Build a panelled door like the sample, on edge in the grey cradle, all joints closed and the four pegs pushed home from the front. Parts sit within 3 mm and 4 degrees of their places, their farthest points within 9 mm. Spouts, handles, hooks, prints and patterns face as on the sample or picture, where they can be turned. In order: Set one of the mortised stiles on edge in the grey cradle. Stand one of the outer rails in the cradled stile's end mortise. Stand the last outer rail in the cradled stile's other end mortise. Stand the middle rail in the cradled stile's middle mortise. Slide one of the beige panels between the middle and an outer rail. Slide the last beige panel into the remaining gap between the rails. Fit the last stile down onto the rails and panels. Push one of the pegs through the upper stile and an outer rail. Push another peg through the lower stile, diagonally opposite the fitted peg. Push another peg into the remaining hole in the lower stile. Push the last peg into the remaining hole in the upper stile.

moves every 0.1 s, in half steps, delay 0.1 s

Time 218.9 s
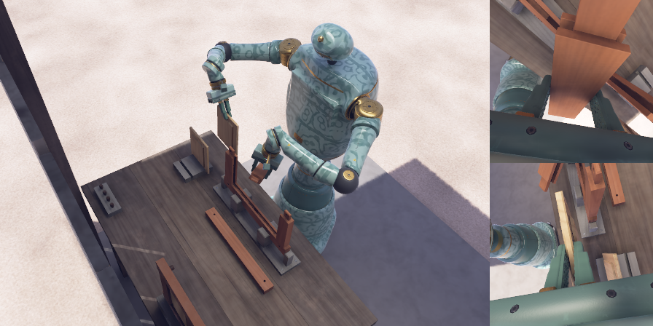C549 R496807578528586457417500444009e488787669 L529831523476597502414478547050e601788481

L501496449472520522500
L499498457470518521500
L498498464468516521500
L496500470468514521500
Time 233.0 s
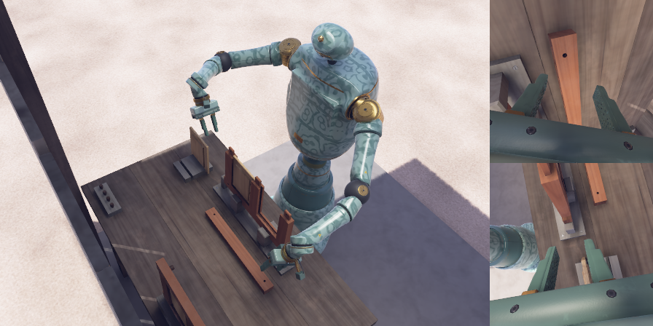C549 R478822569528586457417499445036e487792658 L537867439458591505411460478063e614805482

R439562577502500502500
R442556574
R451550566504498501500
R463536549
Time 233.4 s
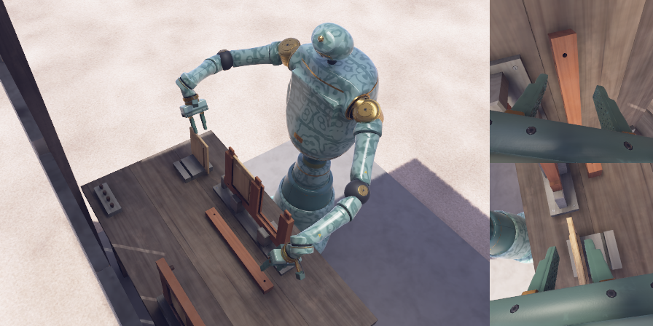C549 R464836587528586458417500444036e490797669 L537867439458591505411460478063e614805482

R476522530
R489510515
hold
hold
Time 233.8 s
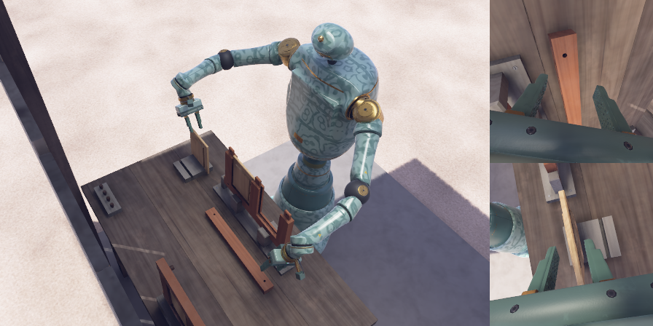C549 R461839591528587459417500444036e491798670 L537867439458591505411460478063e614805482

hold
hold
R505512495
R510528488
R512540481
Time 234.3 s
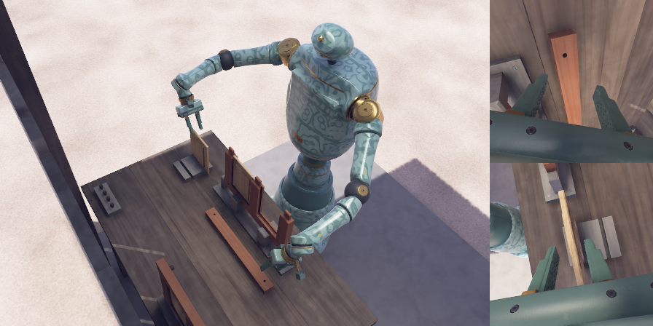C549 R462840590528587459417500444036e491798670 L537867439458591505411460478063e614805482

R514544479500500502500
R513534483
R509520492
R503506497500500500500
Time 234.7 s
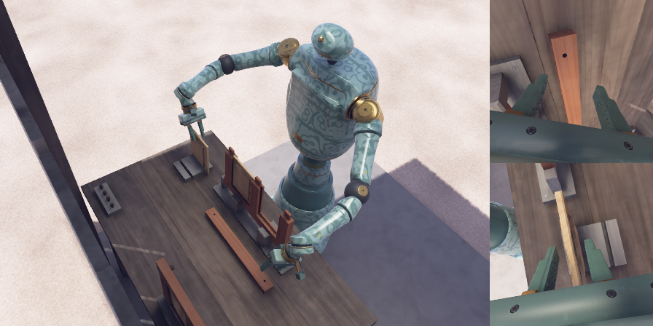C549 R464848586528587460418500443036e492803667 L537867439458591505411460478063e614805482

hold
hold
R500500500500500500464
hold
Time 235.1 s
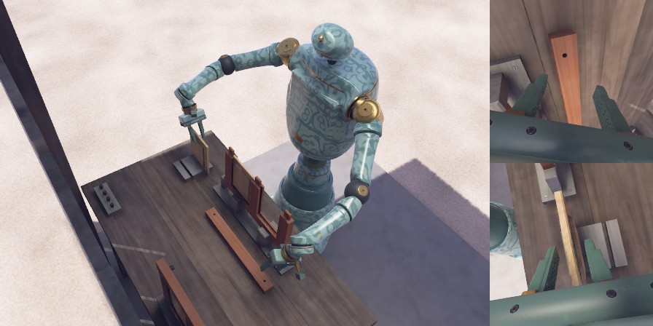C549 R464849586528587460418500443036e492803667 L537867439458591505411460478063e614805482

R500498502
hold
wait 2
R500490500
R500480500
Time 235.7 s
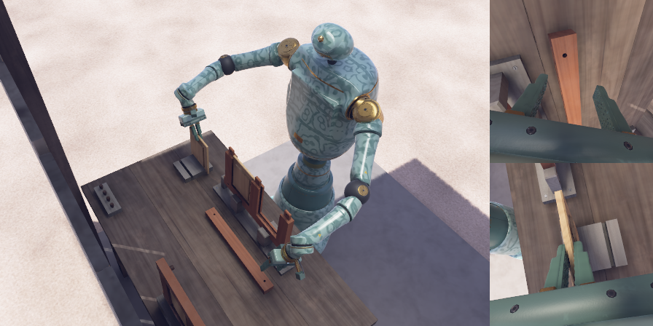C549 R464849586528587460418500443009e492803667 L537867439458591505411460478063e614805482

R502466500
R504456501
R510448498
R519446492500498500500
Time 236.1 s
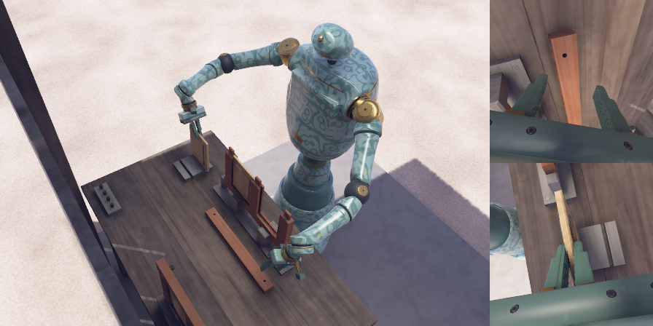C549 R465842586528587460417500444009e491799668 L537867439458591505411460478063e614805482

R539446483
R556442474500496502500
R571436467502496502500
R580430462502496502500
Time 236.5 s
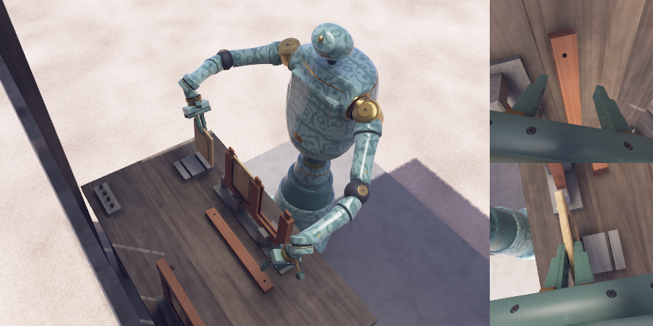C549 R471832582527588461418500442009e490796668 L537867439458591505411460478063e614805482

R585426459500496502500
R585426459500494500500
R587426457500492498500
R585428455498492498500
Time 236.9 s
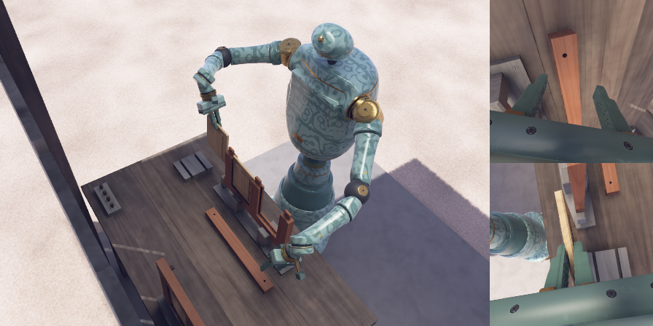C549 R488818574527589463420499440009e487790663 L537867439458591505411460478063e614805482

R584426451498492498500
R582428452498490498500
R572436454498490498500
R563444458498492498500
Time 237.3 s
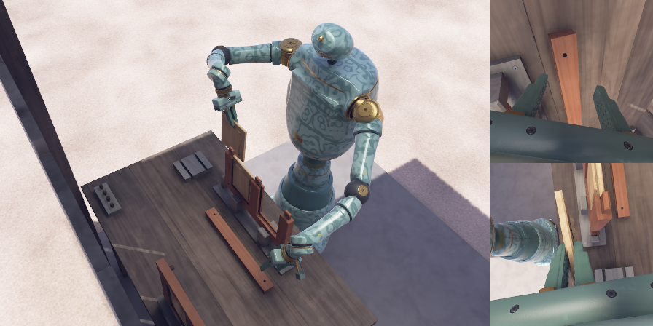C549 R507801563530588464424499435009e485779649 L537867439458591505411460478063e614805482

R544458468497494497500
R526472480498494498500
R512486491
hold
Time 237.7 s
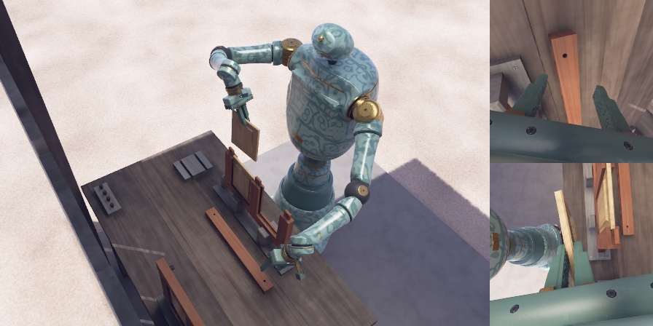C549 R515794557533588465427500432009e486776643 L537867439458591505411460478063e614805482

hold
hold
B500502499
B500507497
B500515493
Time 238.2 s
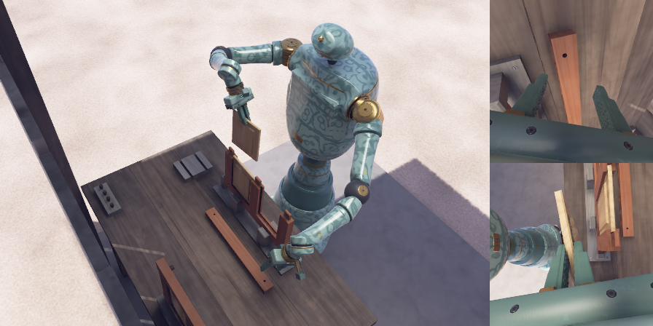C549 R515794557533587464427499431009e486775642 L537867439458591505411460478063e614805482

B500524489
B500532485
B500538482
B500544480
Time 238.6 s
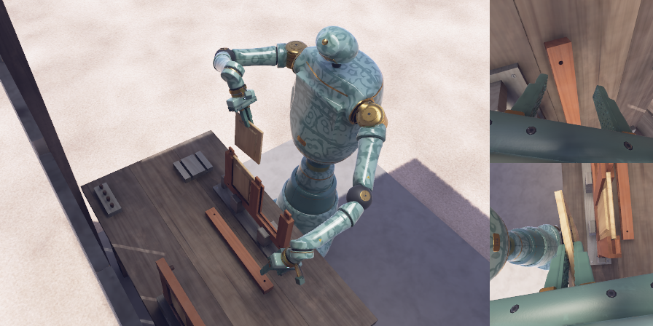C549 R519794552532587463425499433009e492775638 L537867433459591506410460480063e616805474

B500548478
B501552476
B501554475
B501556474
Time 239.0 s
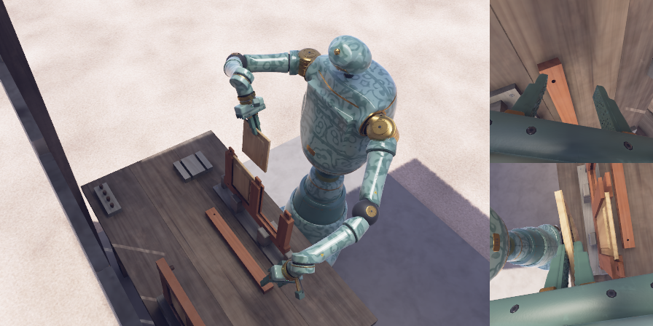C549 R526794541530587462421499438009e504775629 L537867421459591509409460486063e618805458

B500555475
B500553476
B500551477
B501546478
